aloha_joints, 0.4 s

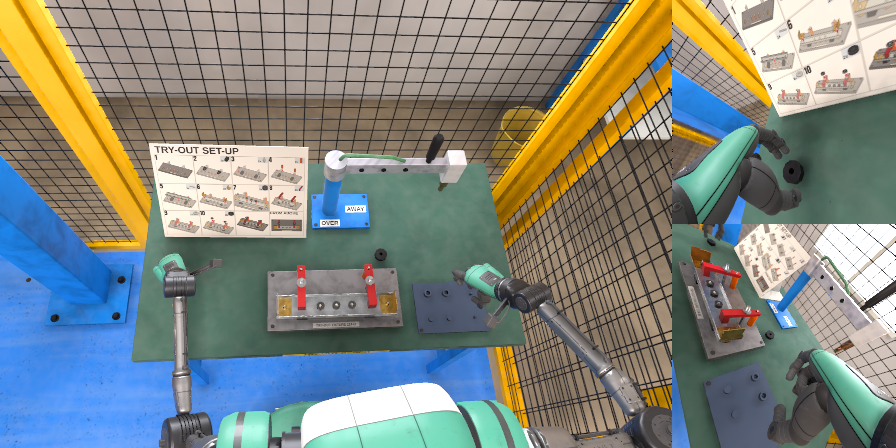R joints 52 93 -68 118 92 -38 -13, 404 -329 169, 0 0 -100, 82 57 0, 23, tips 17 21 106, 17 73 108, 7 44 74, -10 41 66, -21 39 59. L joints 10 26 5 91 8 -69 28, 509 426 48, 0 0 -100, -86 -51 0, 51, tips 15 -14 125, 23 -79 125, 6 -80 126, -10 -40 66, -21 -39 59. Torso joints 381. Base. Camera 35 126 1336, 44 -10 -89, -5 -100 8
[0.182, 0.450, 0.082, 1.580, 0.145, -1.199, 0.485, 0.53, 0.015, -0.014, 0.125, 0.023, -0.079, 0.125, 0.006, -0.080, 0.126, -0.010, -0.040, 0.066, -0.021, -0.039, 0.059, 0.910, 1.624, -1.188, 2.062, 1.598, -0.658, -0.232, 0.24, 0.017, 0.021, 0.106, 0.017, 0.073, 0.108, 0.007, 0.044, 0.074, -0.010, 0.041, 0.066, -0.021, 0.039, 0.059, 0.381, 0.000, 0.000, 0.000]

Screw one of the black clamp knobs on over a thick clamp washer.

[0.186, 0.449, 0.080, 1.548, 0.145, -1.171, 0.481, 0.53, 0.015, -0.014, 0.125, 0.023, -0.079, 0.125, 0.006, -0.080, 0.126, -0.010, -0.040, 0.065, -0.021, -0.039, 0.059, 0.910, 1.624, -1.188, 2.063, 1.597, -0.658, -0.231, 0.24, 0.017, 0.021, 0.106, 0.017, 0.073, 0.108, 0.007, 0.044, 0.074, -0.010, 0.041, 0.066, -0.021, 0.039, 0.059, 0.381, 0.000, 0.000, 0.000]
